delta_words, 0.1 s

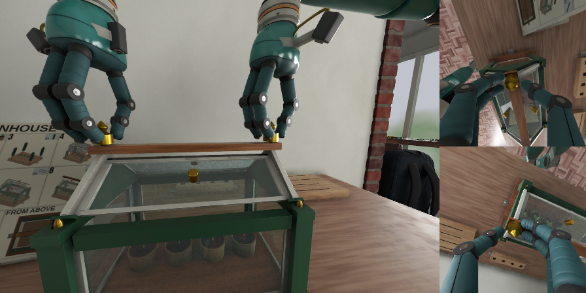R 88 5 246, 0 100 -1, -84 0 -55, 28, tips 0 -23 145, 12 22 146, -12 22 147. L -166 5 210, 0 100 0, 10 0 99, 29, tips 0 23 146, 12 -22 147, -12 -22 147. Base. Head -38 8. Camera 248, 0 14 99, 100 0 0

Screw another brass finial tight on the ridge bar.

R left 1 ccw 27 open 1t500500500i500500500m500500500 L left 1 up 1 ccw 27 open 1t500499500i500500500m500500500 B500500500
